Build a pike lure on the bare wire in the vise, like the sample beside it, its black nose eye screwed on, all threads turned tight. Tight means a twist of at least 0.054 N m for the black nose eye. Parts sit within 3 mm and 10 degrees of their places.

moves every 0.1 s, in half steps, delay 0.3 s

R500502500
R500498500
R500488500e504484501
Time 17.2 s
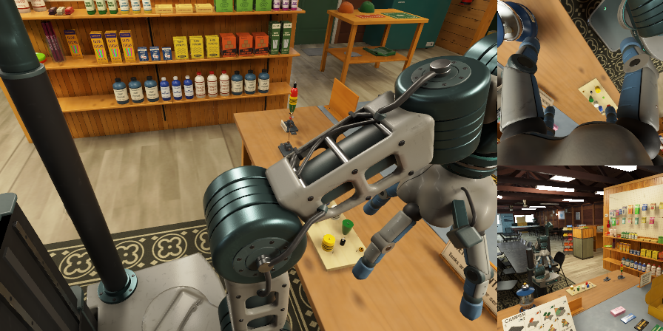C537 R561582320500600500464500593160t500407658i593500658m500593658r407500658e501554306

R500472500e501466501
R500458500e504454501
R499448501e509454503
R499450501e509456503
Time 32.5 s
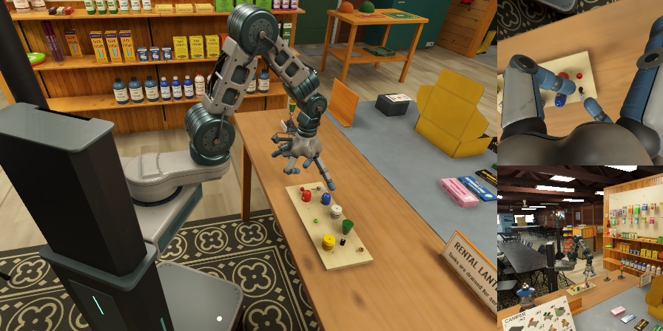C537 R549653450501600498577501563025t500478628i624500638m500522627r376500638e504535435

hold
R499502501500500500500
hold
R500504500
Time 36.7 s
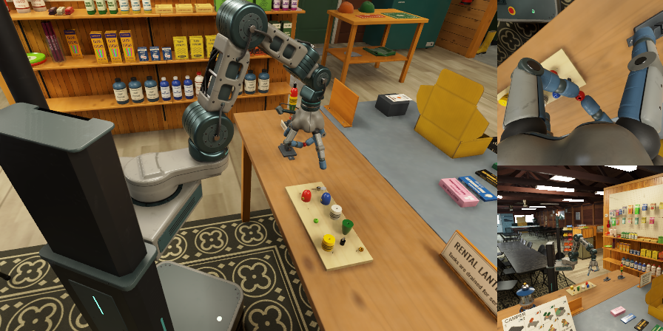C537 R551631468500600500590500543012t500485627i608500650m500515626r392500650e495532439

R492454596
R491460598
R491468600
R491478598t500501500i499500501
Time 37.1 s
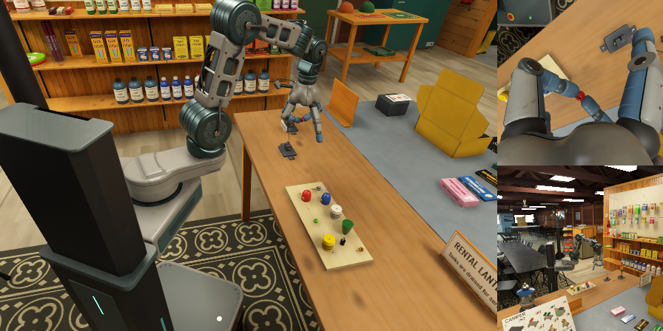C537 R549620484500600500590500544012t500485627i608500650m500515626r393500651e493532445

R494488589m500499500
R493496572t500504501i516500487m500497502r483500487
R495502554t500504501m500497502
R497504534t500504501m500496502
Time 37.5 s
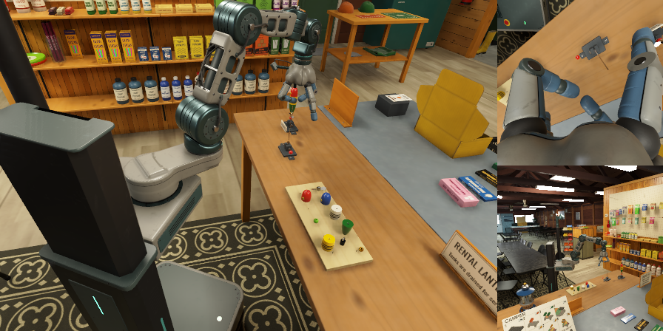C537 R547612507500600499590501543009t500486626i608500651m500514626r393500651e495537461

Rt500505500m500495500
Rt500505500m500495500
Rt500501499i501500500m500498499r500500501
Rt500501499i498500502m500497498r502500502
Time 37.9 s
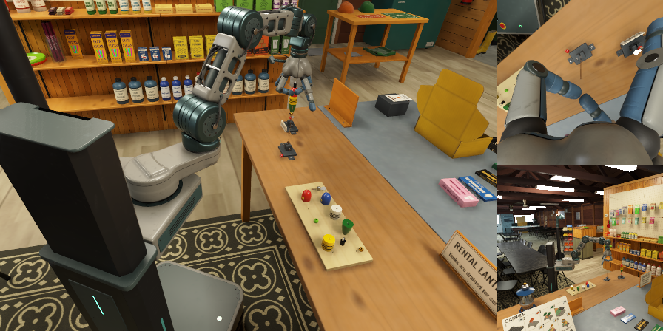C537 R546611517500600499590501544002t500490627i622500639m500511627r378500639e496540466

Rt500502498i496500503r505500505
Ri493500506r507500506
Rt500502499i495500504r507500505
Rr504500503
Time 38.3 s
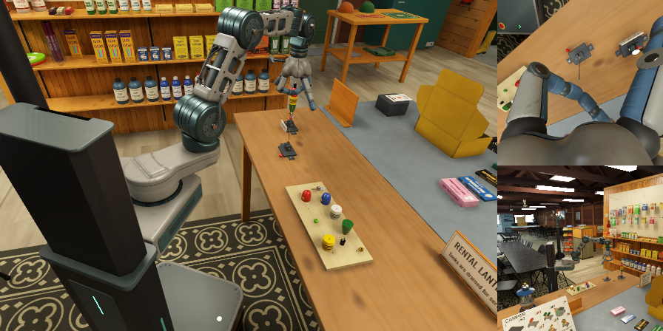C537 R546611517500600500590500544000t500492628i624500638m500508628r377500639e496540466

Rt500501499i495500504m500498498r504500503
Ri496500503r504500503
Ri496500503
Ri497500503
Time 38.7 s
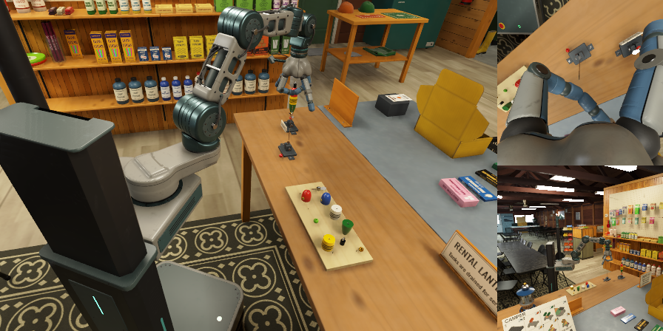C537 R546611517500600500590500544000t500493628i618500643m500508628r384500645e496540466

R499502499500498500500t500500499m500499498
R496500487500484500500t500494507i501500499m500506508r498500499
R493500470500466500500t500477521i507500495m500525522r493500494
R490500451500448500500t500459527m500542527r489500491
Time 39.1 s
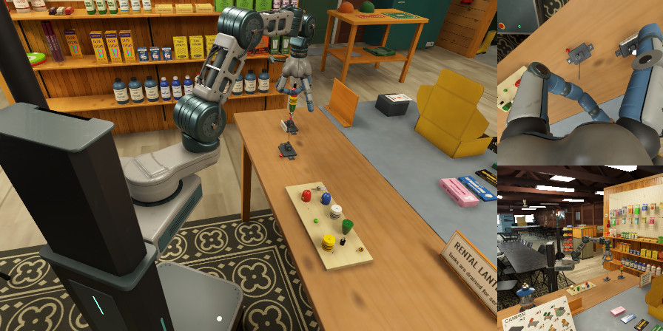C537 R546611517500600500590500544000t500493628i613500647m500508628r388500647e496540466

R487502436500432500500t500464519i506500495
R484512428500424500500t500477508i506500495m500526510r494500495
R482524427500422500500t500489503i505500495
R484542434500422500500t500495502
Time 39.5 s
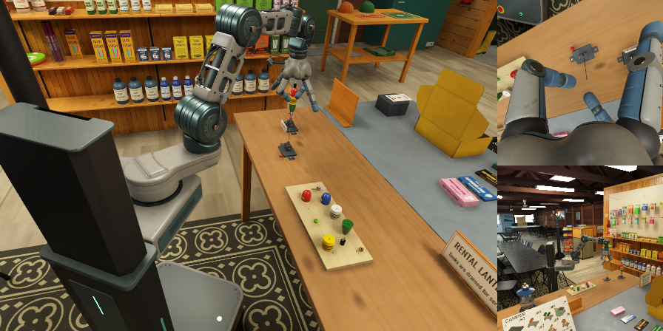C537 R545611510500600500574500567056t500462653i618500643m500537651r380500641e493536458

R487560445499424501500t500498501
R493574462499432501500
R496580476500442500500
R497584486500464500500
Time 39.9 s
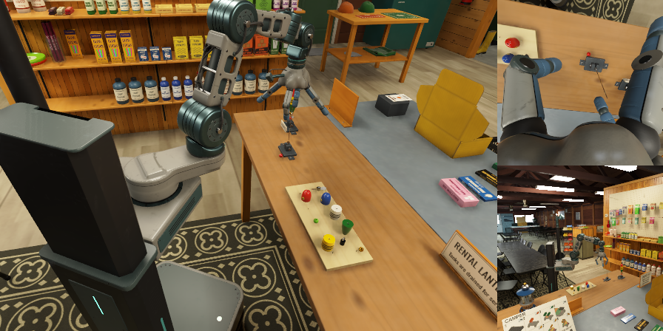C537 R541617495501600501526499596090t500445658i623500639m500554657r376500638e491532447

R499584493500486500500
R501586499
R501584501
R503580503
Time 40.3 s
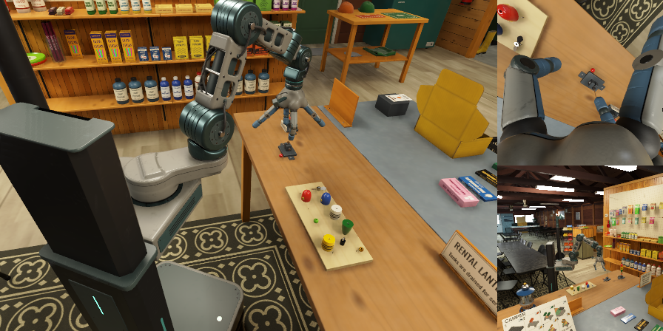C537 R540632491500600500492500600090t500445658i624500638m500554657r376500638e494533447

R503574506
R501560504
R501544504
R501524501
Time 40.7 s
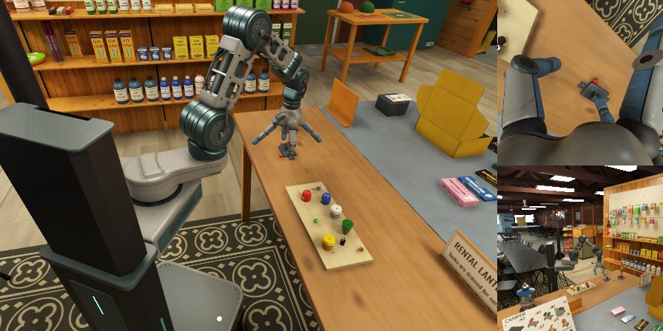C537 R541649491500600500492500600090t500445658i624500638m500554657r376500638e501538453

hold
hold
hold
hold
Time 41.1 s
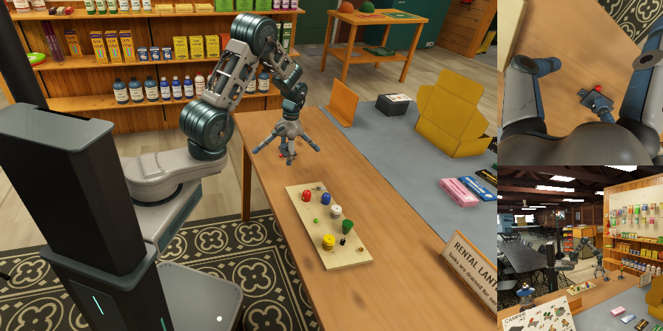C537 R541659491500600500492500600090t500445658i624500638m500554657r376500638e505543457

R499516501
R499530501
R500532503
R501526501
R500518500
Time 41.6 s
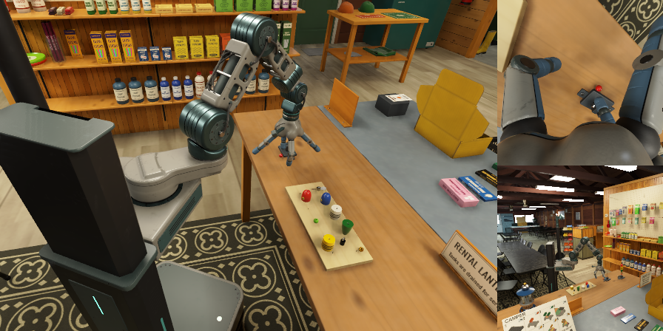C537 R541660492500600500492500600090t500445658i624500638m500554657r376500638e506544458

R500512500
R500508500
R500506500
R496504501
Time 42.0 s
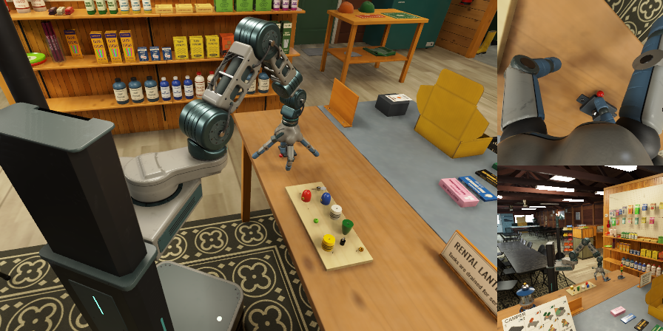C537 R541665492500600500492500600090t500445658i624500638m500554657r376500638e507546460

R494502503
R493502504
R493502504
R493502504
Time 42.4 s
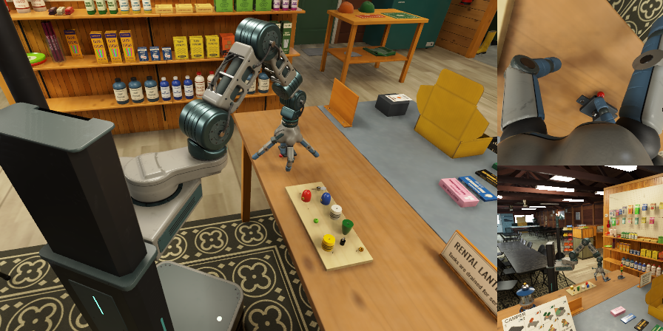C537 R541665492500600500492500600090t500445658i624500638m500555657r376500638e507546460

R493502504
R493502504
R493502504
R493502501
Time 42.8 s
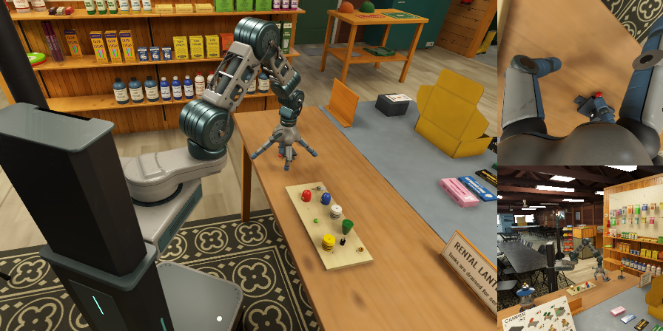C537 R540665493500600500492500600090t500445658i624500638m500555657r376500638e507546461

R493502501
R493502504
R494502506
R494502506
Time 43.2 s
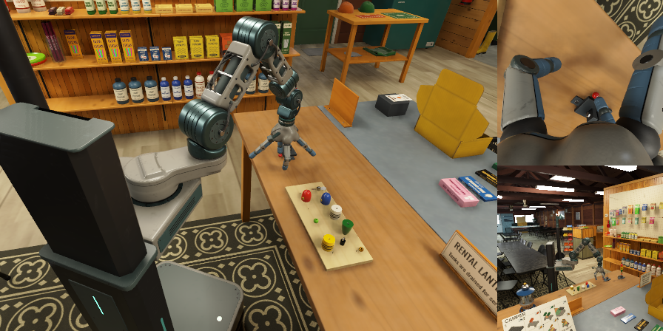C537 R538665493500600500492500600090t500445658i624500638m500555657r376500638e506545461

R493502504
R493502504
R493504504
R493504504
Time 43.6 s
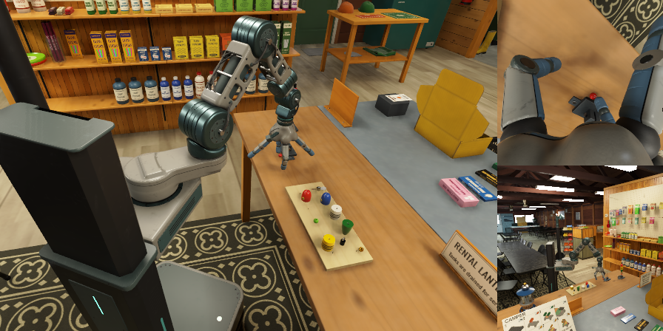C537 R537665494500600500492500600090t500445658i624500638m500555657r376500638e505545462

R493504504
R493504504
R494504503
hold
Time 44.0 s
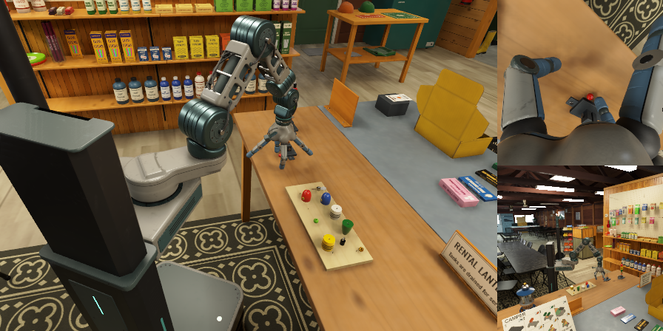C537 R535666495500600500492500600090t500445658i624500638m500555657r376500638e504545463

R499502501
R499498501
R499494501
R499484499
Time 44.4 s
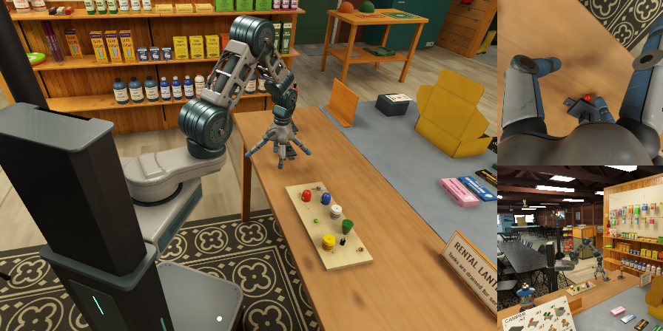C537 R534666496500600500492500600090t500445658i624500638m500555657r376500638e504545463

R499476499
R500468500
R503466500
R503478500
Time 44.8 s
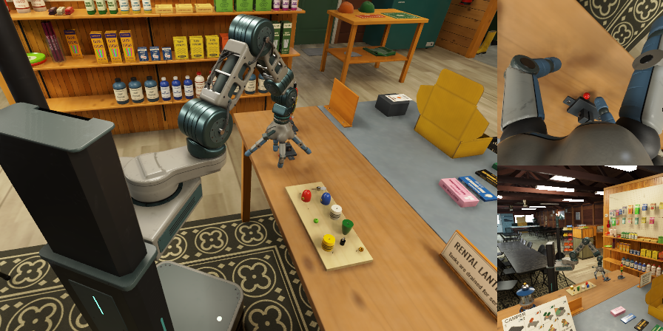C537 R534664496500600500492500600090t500445658i624500638m500555657r376500638e503544462

hold
R500502500
hold
hold
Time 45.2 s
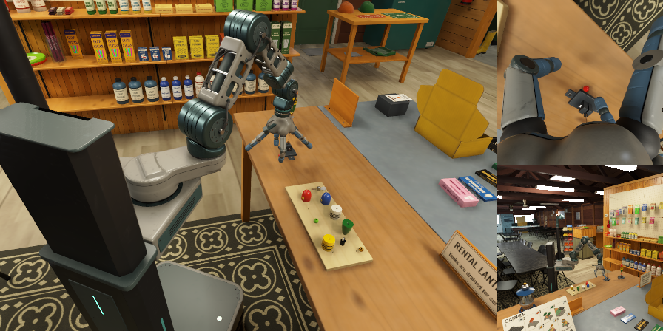C537 R534657496500600500492500600090t500445658i624500638m500555657r376500638e501541460

R513510493
R525518483
R531528480
R525534483
R517532491
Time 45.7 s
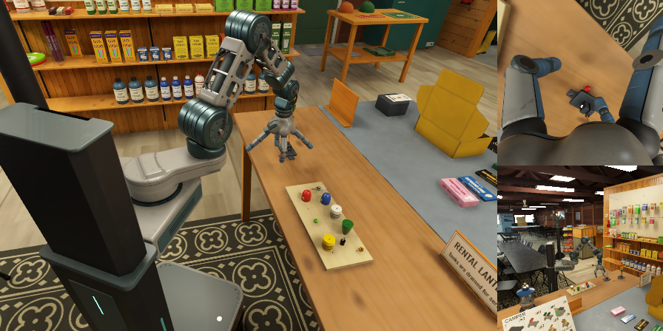C537 R537659494500600500492500600090t500445658i624500638m500555657r376500638e502542459

R507526496
R500516500
R499510501
R496506501
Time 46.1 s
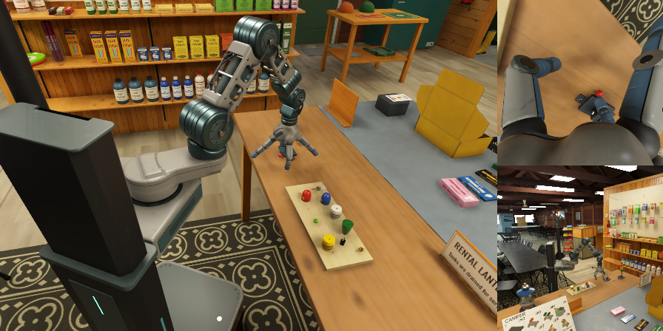C537 R540665492500600500492500600090t500445658i624500638m500555657r376500638e507546460

R493506501
R490504504
R490504504
R493504504
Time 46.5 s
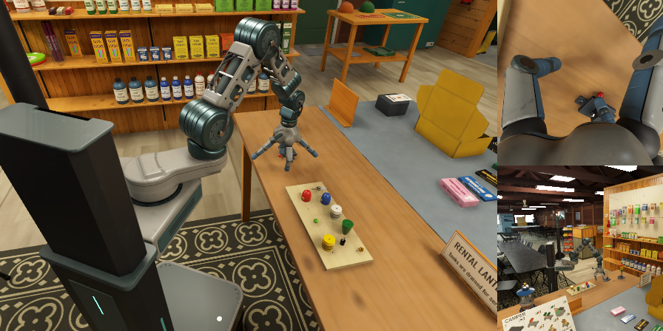C537 R540666492500600501492499600090t500445658i624500638m500554657r376500638e507546460

R493504504
R493504504
R492502503
R493502504
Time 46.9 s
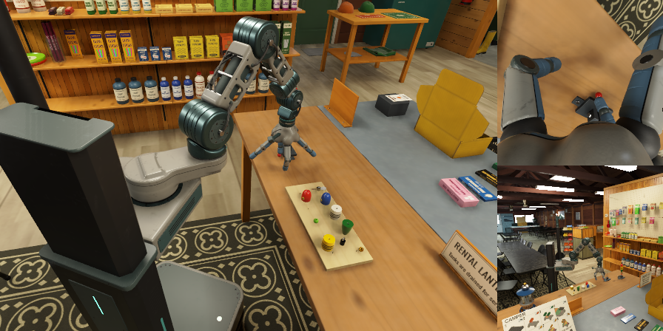C537 R538666493500600501492499600091t500445658i624500638m500555657r376500638e506546461

R492502506
R492504506
R493504504
R494504503
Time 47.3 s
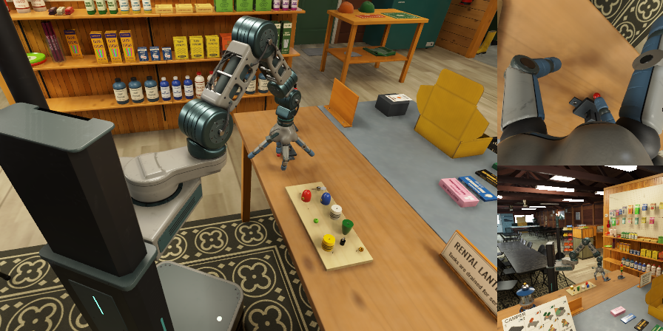C537 R537666494500600500492500600091t500445658i624500638m500555657r376500638e505545462

R493504504
R493502504m500499500
R493502504
hold
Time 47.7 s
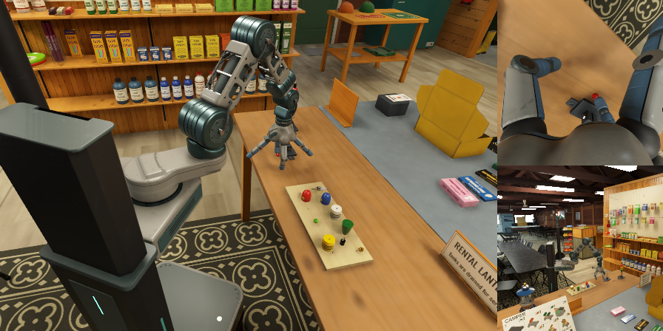C537 R535666495500600500492500600091t500445658i624500638m500555657r376500638e505545463

hold
R499500499
R497494500
R499484501
